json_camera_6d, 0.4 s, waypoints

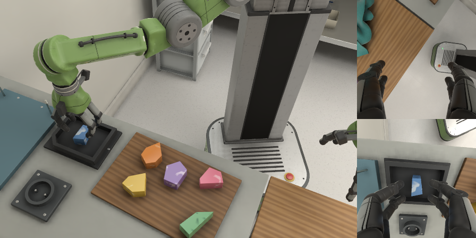R -270 19 986, 0 63 78, 95 25 -20, 51, tips 18 -33 146, 18 34 147, -18 33 147, -18 -33 147. L 384 110 834, -16 62 77, -16 -78 60, 126, tips 18 74 147, 18 -74 147, -18 -74 147, -18 74 147. Base. Camera 852, 0 -62 -79
{"right": {"position": [-0.270, 0.019, 0.986], "rotation": [0.315, -0.735, 0.601, 0.949, 0.246, -0.197], "gripper": 0.051, "thumb": [0.018, -0.033, 0.146], "index": [0.018, 0.034, 0.147], "middle": [-0.018, 0.033, 0.147], "ring": [-0.018, -0.033, 0.147]}, "left": {"position": [0.384, 0.110, 0.834], "rotation": [-0.975, 0.026, -0.219, -0.155, -0.784, 0.601], "gripper": 0.126, "thumb": [0.018, 0.074, 0.147], "index": [0.018, -0.074, 0.147], "middle": [-0.018, -0.074, 0.147], "ring": [-0.018, 0.074, 0.147]}, "base": [0.000, 0.000, 0.000]}

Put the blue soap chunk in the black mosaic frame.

{"right": {"position": [-0.270, 0.018, 0.985], "rotation": [0.313, -0.748, 0.585, 0.950, 0.246, -0.193], "gripper": 0.051, "thumb": [0.018, -0.034, 0.146], "index": [0.018, 0.033, 0.147], "middle": [-0.018, 0.033, 0.147], "ring": [-0.018, -0.033, 0.147]}, "left": {"position": [0.384, 0.110, 0.834], "rotation": [-0.975, 0.025, -0.220, -0.155, -0.784, 0.601], "gripper": 0.126, "thumb": [0.018, 0.074, 0.147], "index": [0.018, -0.074, 0.147], "middle": [-0.018, -0.074, 0.147], "ring": [-0.018, 0.074, 0.147]}, "base": [0.000, 0.000, 0.000]}
